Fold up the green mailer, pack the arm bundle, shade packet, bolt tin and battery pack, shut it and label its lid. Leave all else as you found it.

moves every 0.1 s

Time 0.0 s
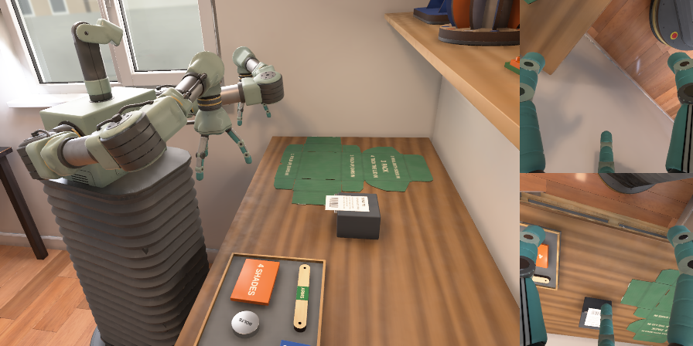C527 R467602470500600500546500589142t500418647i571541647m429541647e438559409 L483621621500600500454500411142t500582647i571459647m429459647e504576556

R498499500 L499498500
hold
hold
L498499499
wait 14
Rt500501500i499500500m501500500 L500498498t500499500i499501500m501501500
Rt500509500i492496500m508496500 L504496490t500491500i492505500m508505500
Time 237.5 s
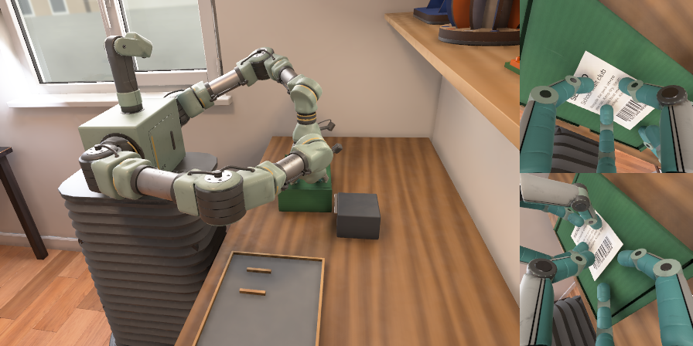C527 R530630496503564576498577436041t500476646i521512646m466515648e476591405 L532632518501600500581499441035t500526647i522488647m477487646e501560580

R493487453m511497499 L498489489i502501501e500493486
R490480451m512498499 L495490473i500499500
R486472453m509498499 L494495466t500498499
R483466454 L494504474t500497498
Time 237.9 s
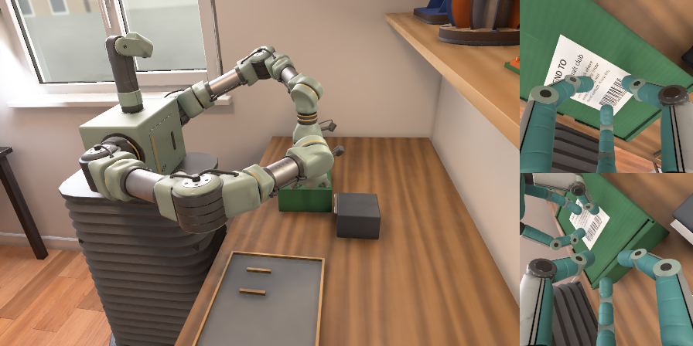C527 R527623478503564577498577436033t500476646i521512646m478513647e468586394 L532630509500600500581500441038t500529648i523487647m477488646e502558574

R481460457 L497509487
R480456462 L499510497m500499500
R479456468 L500507501t500499500
R480459474 L500504504
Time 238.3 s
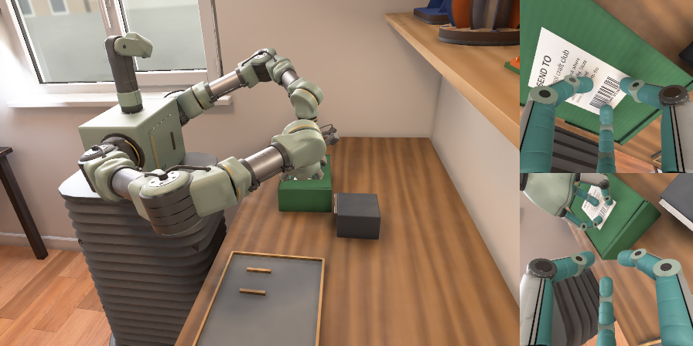C527 R520608464504564576498577436033t500476646i521512646m479512647e458580386 L531632507501600500581499441036t500526646i522487646m477487646e503560571

R483465479 L500504509i499501500m501500500
R487473485 L501504517t500497499i495503498m505503498
R492481491 L502503526t500493498i491505496m510506496
L503503533
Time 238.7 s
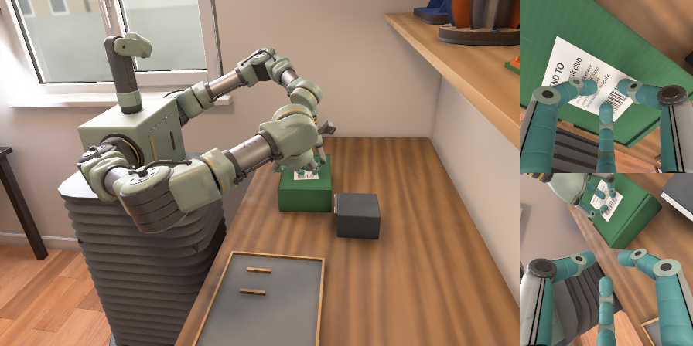C527 R516599458503564577498577436033t500476646i521512646m479512647e453575382 L532633512501600499581499441024t500522644i516491644m483490644e502560575

L504502536t500503502i505497502m496498502
L503502536t500507503
L503502535t500509503
L503503534t500507503
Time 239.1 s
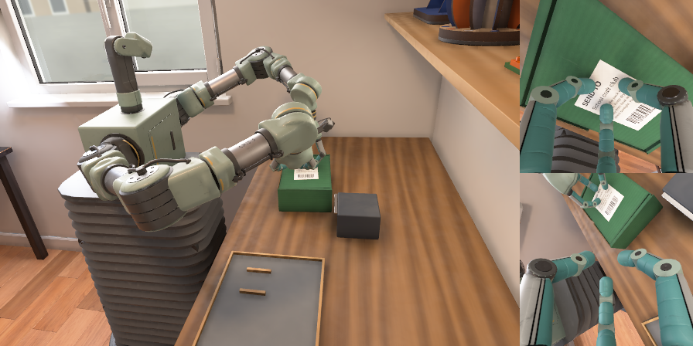C527 R516598458503564577498577436033t500476646i521512646m479512647e452575382 L533633524501600499581498441034t500526646i521488646m478488647e500560585

R499499501 L503503529t500505502i503498501
Li501499500
L500504510
hold
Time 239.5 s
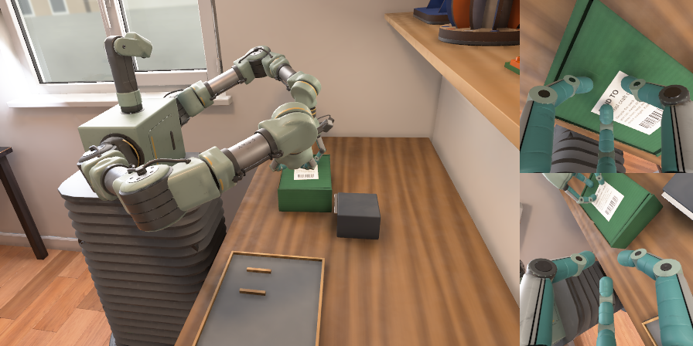C527 R516599458503564576498577436033t500476646i521512646m479512647e452575382 L534632529501600499581498441038t500528647i523487646m478487647e498560590

Lt500501501
Lt500500501
hold
Lt500499501
R500498503 Li500501500
R500498504 Lt500499500
Lt500498500
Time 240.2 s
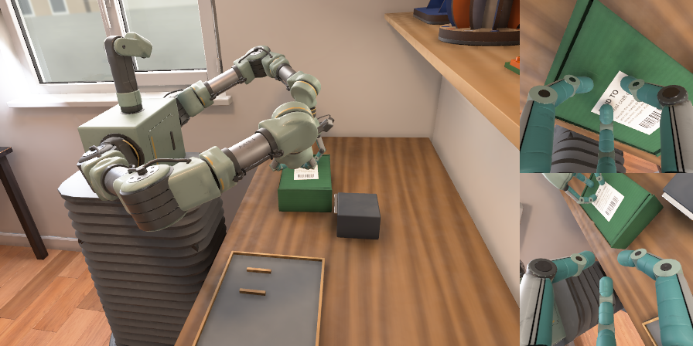C527 R516598459503564576498577436033t500476646i521512646m479512647e453575382 L534632529502600499581498441037t500528647i523487646m478487647e498560590

hold
Lt500498500
hold
Rt500497500i503502500m498501500 Lt500500499i502499500m498499500
Rt500488500i510506500m491506500 L499498504t500509499i509494500m491494500
Rt500481500i517510500m483510500 L499490505t500521499i516490500m484490500
Rt500482500i516510500m484510500 L500477508t500524499i515491500m485491500
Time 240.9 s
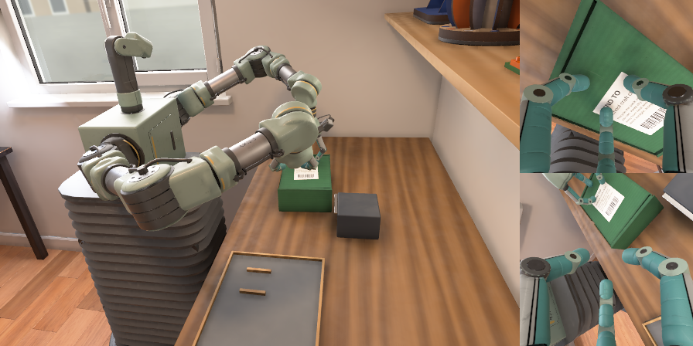C527 R516598459503564576498577436051t500466646i529516647m472517647e453575383 L534632530501600499581499441053t500536647i530483647m471483647e498560590

L499466510t500513500
Rt500495500 L500458516t500502500
L501454523
L503454530t500497500
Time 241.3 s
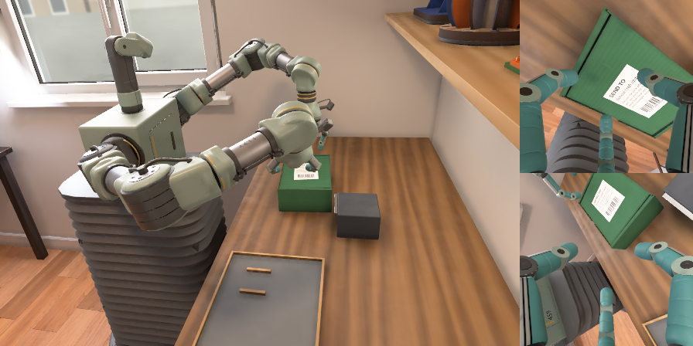C527 R516598459503564576498577436075t500455646i539523646m461523647e453575382 L534618535501600500581499441076t500548646i539477646m461477647e493553593

Rm499500500 L503456535
L503463535
L503470532
L502478526
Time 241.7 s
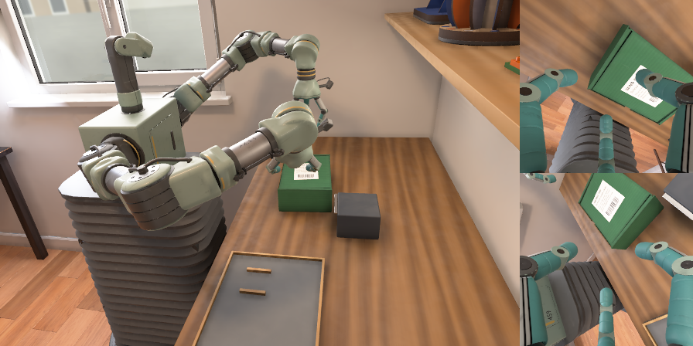C527 R516598459503564576498576436075t500454646i539523646m460523647e453575382 L536604547500600499581499441075t500546646i539477646m461477647e487547599

L501483521
L500489513
R499499500
hold
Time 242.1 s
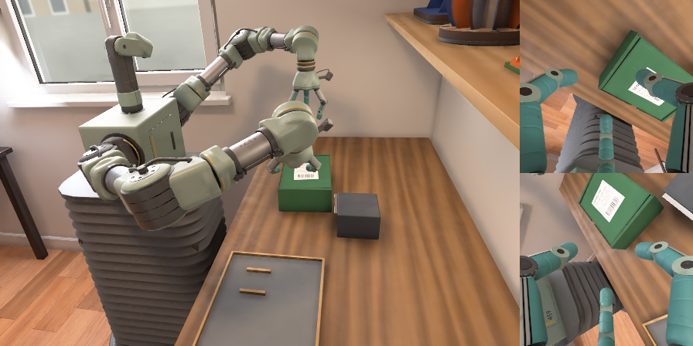C527 R516598459503564576498576436075t500454646i539523646m460523647e453575383 L536600553500600499581499441075t500546646i539477646m461477647e484545602

L499499500
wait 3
L499499501
R498499499
hold
hold
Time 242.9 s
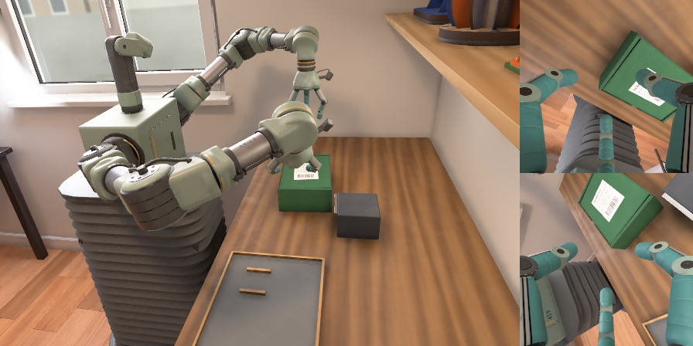C527 R516598459503564576498576436075t500454646i539523646m460523647e452575382 L536600553500600500581500441075t500546646i539477646m461477647e484545601

hold
hold
hold
hold
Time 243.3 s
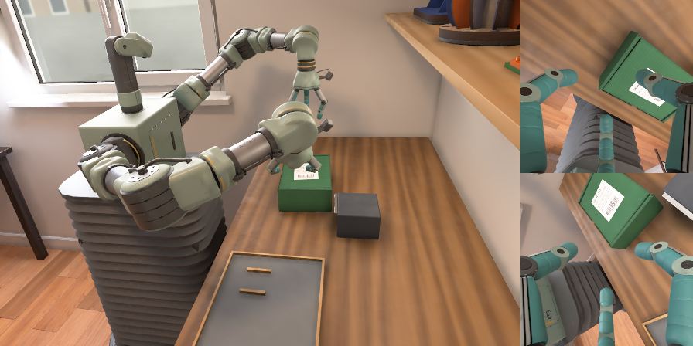C527 R516598459503564576498576436075t500454646i539523646m460523647e452575382 L536600553500600500581500441075t500546646i539477646m461477647e484545601

hold
hold
hold
hold
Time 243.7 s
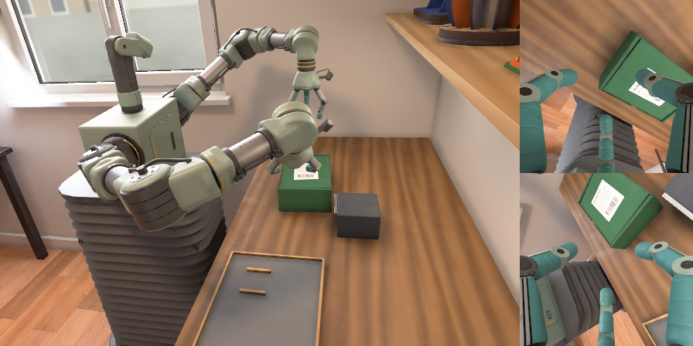C527 R516598459503564576498576436075t500454646i539523646m460523647e452575382 L536600553500600500581500441075t500546646i539477646m461477647e484545601

done
